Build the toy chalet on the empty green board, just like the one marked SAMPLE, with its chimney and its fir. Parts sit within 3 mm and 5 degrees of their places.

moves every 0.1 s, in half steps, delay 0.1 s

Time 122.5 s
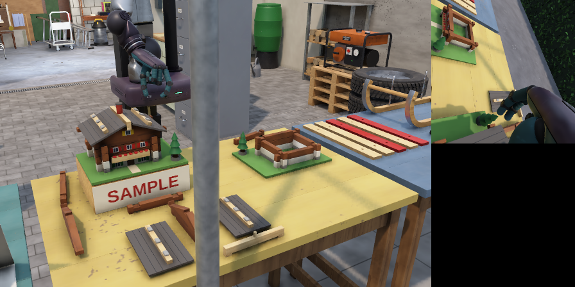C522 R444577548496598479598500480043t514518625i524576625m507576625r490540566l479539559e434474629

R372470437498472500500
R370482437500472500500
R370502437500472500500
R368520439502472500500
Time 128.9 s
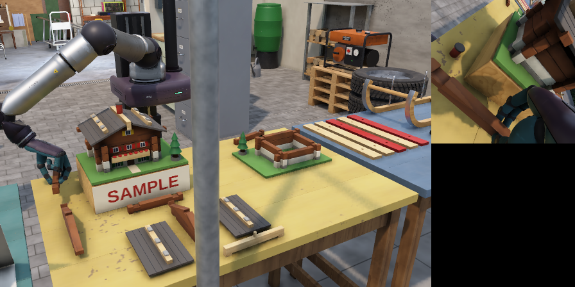C522 R376633516508597479594500534013t515533624i524561625m505560625r490541557l479540552e413536548

R482408494
R490398498
R498390502m500489495r500501499l500501499
R506388504
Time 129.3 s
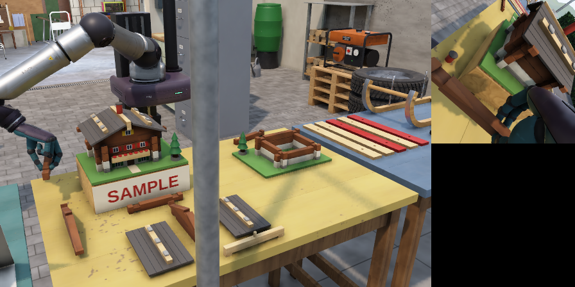C522 R374619515508597479594500534013t515533624i524561625m505560625r490542557l478541552e414528551

R520386510500504500500
R542388516500510500500
R566390522500514500500
R588396528500518500500
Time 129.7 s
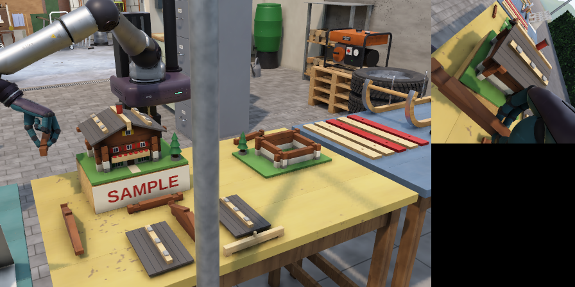C522 R378601516507597478595500531013t515533624i524561625m506560625r490542556l478542551e421515556

R600404532500522500500
R608410535500524500500
R612416537502524500500
R618422539502524498500
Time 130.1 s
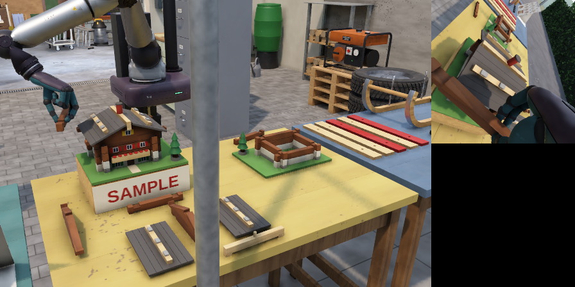C522 R394585521504597477598501519013t515533624i524561625m506560625r490542556l478542551e437499568

R622430539500526498500
R628440539500528498500
R630454541500528498500
R634470543500528498500
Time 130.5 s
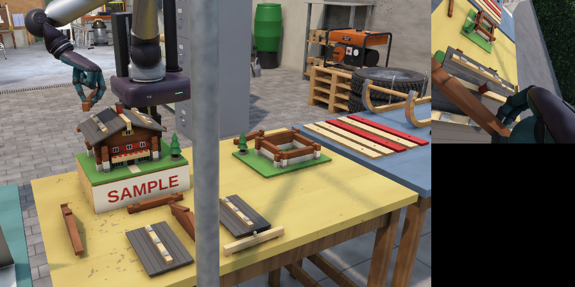C522 R418573527500597477600500501013t515533624i524561625m506560625r490542556l478542551e450486587

R636490543500530498500
R636508543500530500500
R634524541502530500500
R632536541500528500500
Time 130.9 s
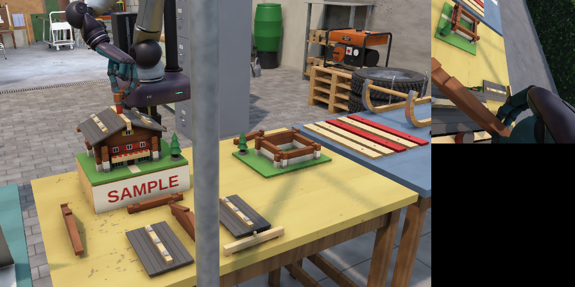C522 R440573534496597477599500484013t515533624i524561625m506560625r490542556l478542551e452477611

R630542541500528498500
R630544541500528498500
R630544541500528498500
R630546539500528500500
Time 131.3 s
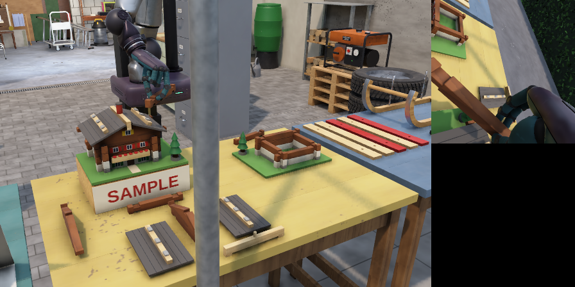C522 R460580539493597479595500470013t515533624i524561625m506560625r490542556l478542551e446474624

R630546539498528500500
R630546539498528500500
R630546539498528498500
R630546539500528498500
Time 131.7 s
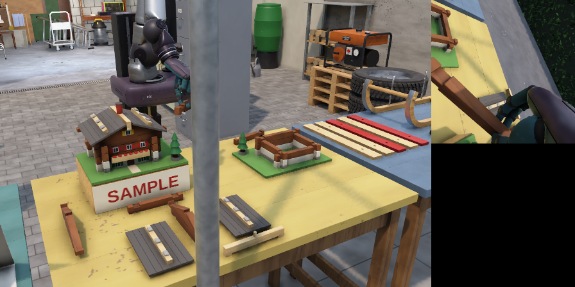C522 R482587545490597480589500455013t515533624i524561625m506560625r490542556l478542551e449475626

R630546539500530500500
R630546539500530500500t501522492m500488494r500501500
R628546539498528500500e588530508
R622542537498526498500e568526486
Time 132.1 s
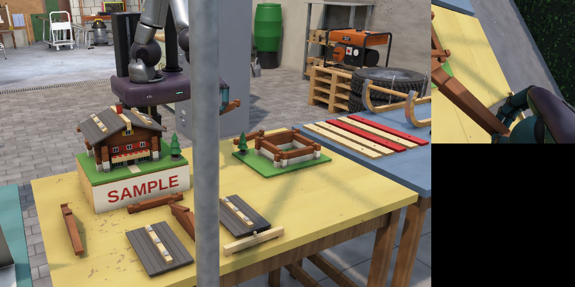C522 R506597552486597482579500439013t515533624i524560625m506560625r490543556l478542551e464479628

R618540535498526498500e554524466
R618540535500526498500
R624542537500528498500
R628546539502528498500
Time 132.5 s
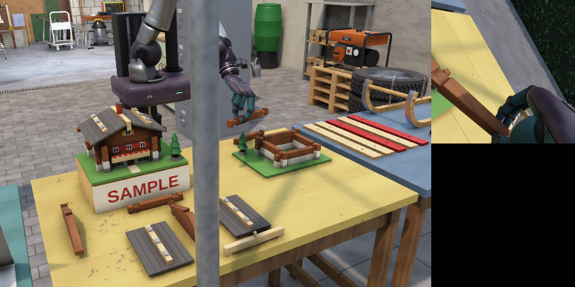C522 R527604557484597484568499427013t515533624i524560625m507560625r490543556l478542551e475484622

R630546541500528500500
R628546541500528500500
R624550539500526500500
R612564535500524498500
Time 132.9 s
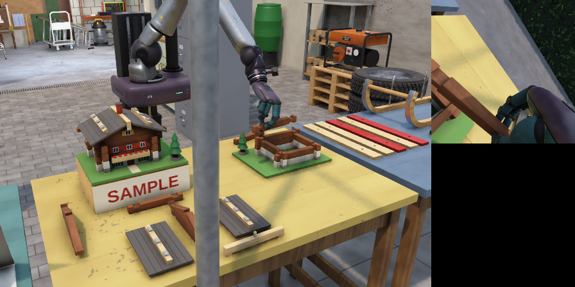C522 R549612564481597487556500417013t515533624i524560625m507560625r490543556l478542551e490494621

R594572530500520498500
R566572522500514498500
R540560514500510498500
R518542508
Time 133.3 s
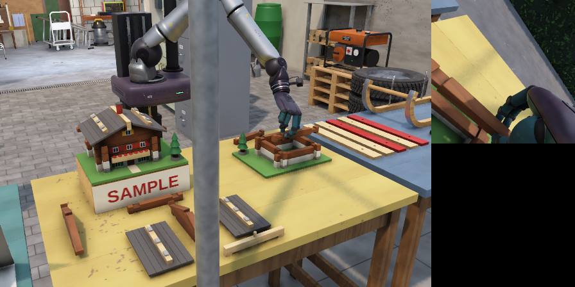C522 R562624567480597489547500412013t515533624i524560625m507560625r490543556l478542551e502507621

R506526504
hold
hold
hold
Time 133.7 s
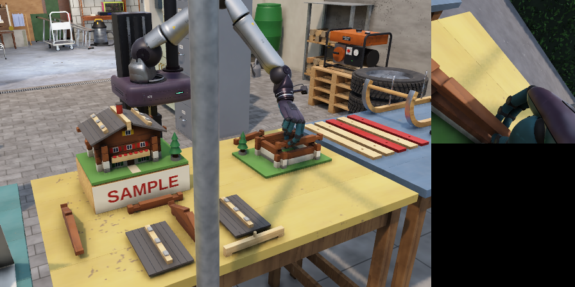C522 R563627568480597489546499411013t515533624i524560625m507560625r490543556l478542551e505510622

hold
R496498500
hold
R494498498
R492498498
hold
R496498500
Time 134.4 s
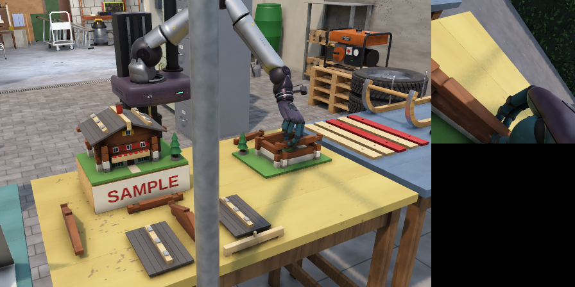C522 R562627567480597489546499411013t515533624i524560625m507560625r490543556l478542551e504510622

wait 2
R498502502502498500500
R498506502506498502500
R498512500
R498516500
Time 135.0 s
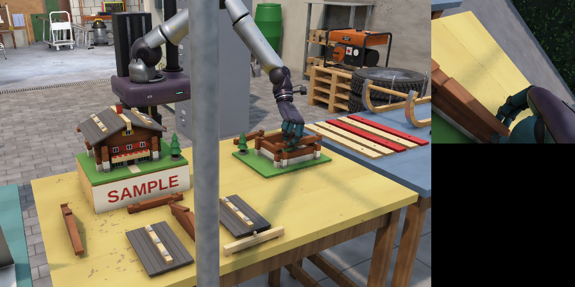C522 R563628568479597491547502412013t515533624i524560625m507560625r490543556l478542551e505510620

R496518502
R496516502
R496512502
R498508500
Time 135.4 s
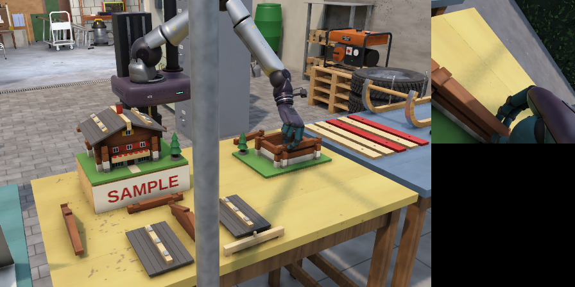C522 R562631568479597491547502412013t515533624i524560625m507560625r490543556l478542551e506512620

R498504500
hold
hold
hold
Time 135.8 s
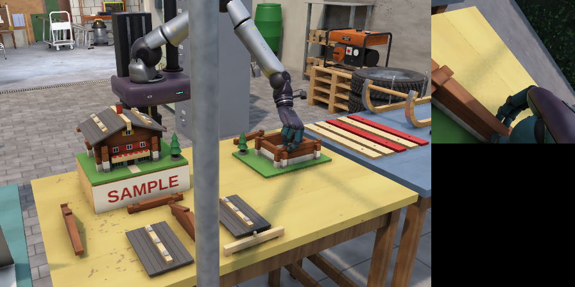C522 R562632568479597491547502412013t515532624i524560625m506560624r490543556l478542551e506512620

R496500500t501517495i499493498m499491496
R498502500t500506499i499498500m500497499
Rt500499500i500501500m500501500
Rt500497500i500503500m500503500
Rt500496500i500505500m500505500
R496500502t500495499i500507500m500507500r500498503l500498504
Ri500504500m500505500r500499503l500499503
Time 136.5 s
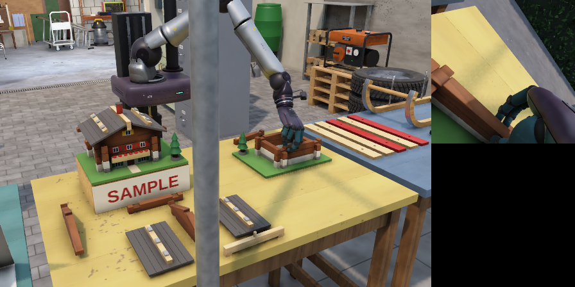C522 R563633567479597491547502412021t515528625i524564625m506564625r490543556l478542551e507513620

Rt500498500i500502500m500503501r500498507l501498506
R498492500r500500504l501500503
R498486500r500500504l500500503
R498468500r500500502l500500502
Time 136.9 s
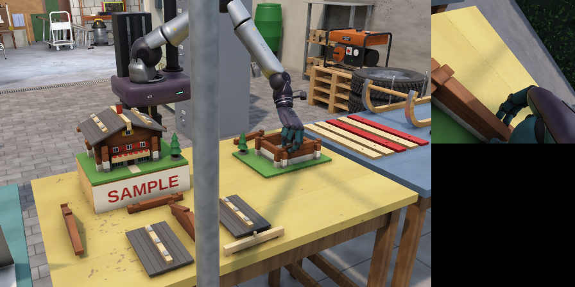C522 R563632568479597491547502412027t515525625i524568625m507568626r490541563l478540557e506512620

R498448502r500500502
R498444502r500500502e474466488
R496462502r500500502l501500501
R496482500r500499501
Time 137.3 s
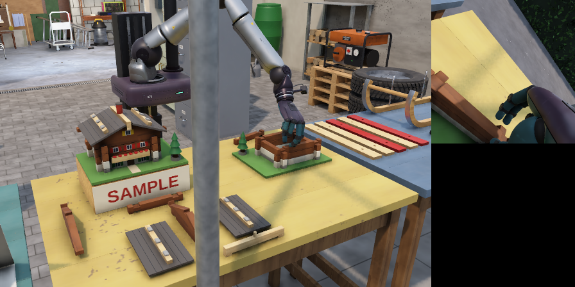C522 R563625568480598491547502412027t515526625i524568625m507568626r490541565l478540558e502507619

Rr500499501
Rl500499501
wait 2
Rt500496501i500506502m499496497
Rt500485502i498518503m499483486
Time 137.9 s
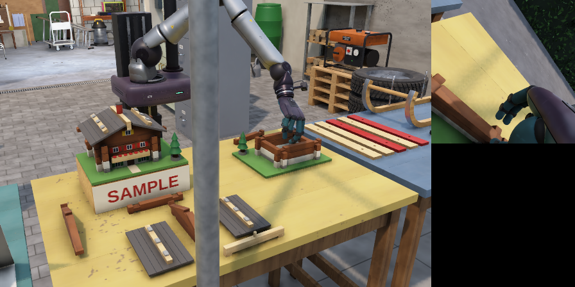C522 R562624568479597491547502412028t515525625i524569626m506567625r490540566l479539560e502507619

Rt500472501i495529501m499475466
Rt500468498i495530497m500480456
Rt500476496i494521495m501494468
Ri495510497m501499485
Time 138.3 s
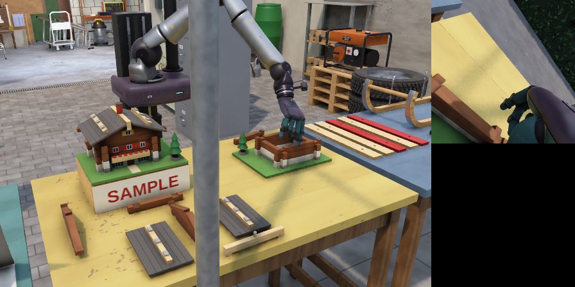C522 R562624568479597491547502412059t515496625i519599626m505542586r490540566l479539560e502507619

Rm500500495
Rm500499495
hold
hold
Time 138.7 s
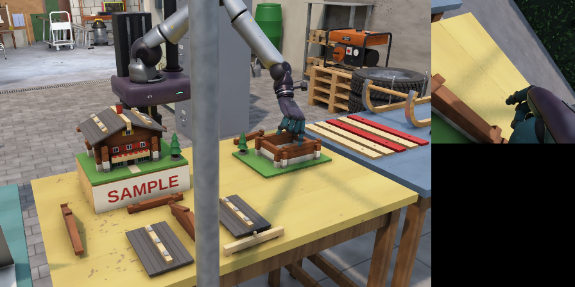C522 R562624568479597491547502412071t515488623i515605624m506543575r490540566l479539560e502507619

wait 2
R498492500t500513502i500488502
R496486500t500518502i500482502
R488484494t500516501i500484501
R476486484502500502500t500511500i500489500
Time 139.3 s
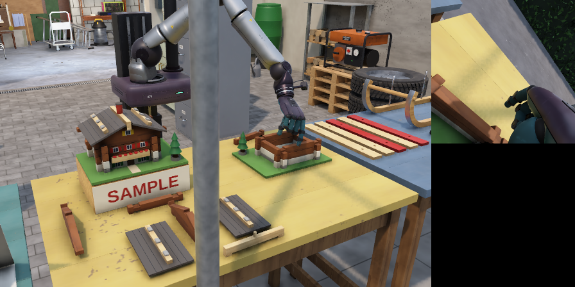C522 R562623568479597491547502412051t515501625i515592626m506543574r490540566l479539560e501506619

R454494468502502506500t500511500i500489500
R434498450504502508500t500505500i500497500
R410504434504504510500t501511499i501491499m500500499r500500498l500501499
R396504422504504512500t500503500i500496500m500501500r499500500l501500500
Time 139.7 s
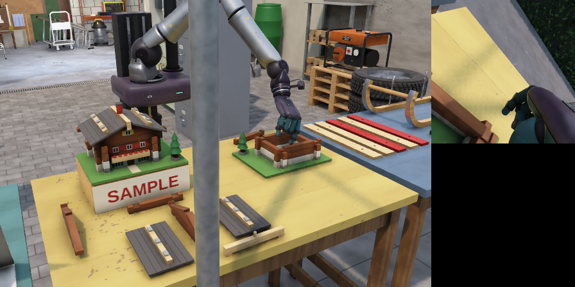C522 R553622560475597493546506411034t515513624i515581625m506543574r490540566l479539560e498503614

R388506417504504514500t500503500r500500501
R384506415504504514500t500503500i500496500r500500501
R382506415506504514500t501513498i501487498m500500498r500500498l500500498
R382506415506506512500t500504500i500495500m500499500r500500499l500500499
